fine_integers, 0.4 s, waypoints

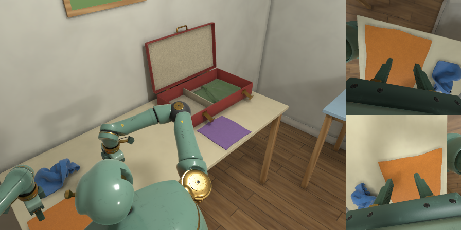R 493 -152 191, 12 -1 -99, -99 0 -12, 51. L 493 184 186, 12 1 -99, 99 1 12, 51. Base. Camera -319 163 1037, 63 -52 -57, -65 -76 -4
49262,-15219,19073,-21638,21579,-1399,5056,49317,18355,18649,21550,21681,1389,5119,0,0,0

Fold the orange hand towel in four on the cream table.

49057,-12398,12073,-21636,21583,-1313,5056,49215,19765,11649,21567,21693,1371,5119,-6,31,-1
